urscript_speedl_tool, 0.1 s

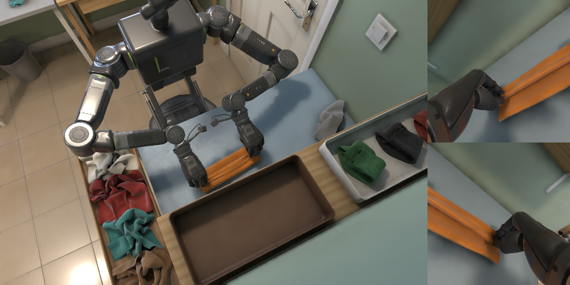R -68 1008 272, 18 94 -29, 49 -34 -81, 0, tips 15 38 125, 21 51 126, 3 52 127, -12 47 121, -28 49 109. L 121 1008 385, 17 94 -29, -48 34 81, 0, tips 14 -39 125, 21 -55 127, 4 -52 126, -13 -47 122, -28 -49 109. Base. Camera 1043, -3 92 40, 100 3 0

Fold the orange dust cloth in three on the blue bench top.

speedl(in_tool([-0.004, 0.008, 0.015, 0.00, 0.00, 0.00]), a=5) # right
rq_move(255) # right
set_thumb([0.000, 0.000, 0.000]) # right
set_index([0.000, 0.000, 0.000]) # right
set_middle([0.000, 0.000, 0.000]) # right
set_ring([0.000, 0.000, 0.000]) # right
set_little([0.000, 0.000, 0.000]) # right
speedl(in_tool([0.001, -0.010, 0.012, 0.00, 0.00, 0.00]), a=5) # left
rq_move(255) # left
set_thumb([0.000, 0.000, 0.000]) # left
set_index([0.000, 0.000, 0.000]) # left
set_middle([0.000, 0.000, 0.000]) # left
set_ring([0.000, 0.000, 0.000]) # left
set_little([0.000, 0.000, 0.000]) # left
set_base([0.000, 0.000, 0.00])
